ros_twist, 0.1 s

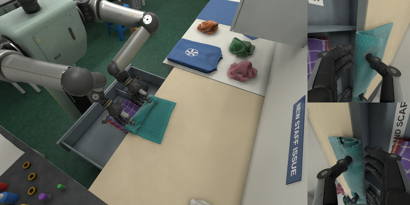R 468 -52 789, 74 3 -67, -67 2 -74, 28, tips 0 -24 145, 23 22 147, 0 21 147, -23 22 147. L 469 119 789, 71 -1 -71, 71 1 71, 29, tips 0 25 145, 23 -19 146, 0 -21 146, -23 -19 146. Base. Camera 832 -357 1592, -32 49 -81, 87 49 -4

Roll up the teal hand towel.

right_twist: {linear: {x: 0.000, y: 0.000, z: 0.000}, angular: {x: 0.00, y: 0.00, z: 0.00}}
right_gripper: {position: 0.028}
right_thumb: {thumb_x: 0.000, thumb_y: 0.000, thumb_z: 0.000}
right_index: {index_x: 0.000, index_y: -0.015, index_z: 0.000}
right_middle: {middle_x: 0.000, middle_y: 0.000, middle_z: 0.000}
right_ring: {ring_x: 0.000, ring_y: 0.000, ring_z: 0.000}
left_twist: {linear: {x: 0.003, y: -0.002, z: 0.005}, angular: {x: 0.00, y: 0.00, z: 0.00}}
left_gripper: {position: 0.029}
left_thumb: {thumb_x: 0.000, thumb_y: 0.000, thumb_z: 0.000}
left_index: {index_x: 0.000, index_y: 0.023, index_z: -0.003}
left_middle: {middle_x: 0.000, middle_y: 0.015, middle_z: -0.003}
left_ring: {ring_x: 0.000, ring_y: 0.023, ring_z: -0.003}
cmd_vel: {linear: {x: 0.000, y: 0.000}, angular: {z: 0.00}}
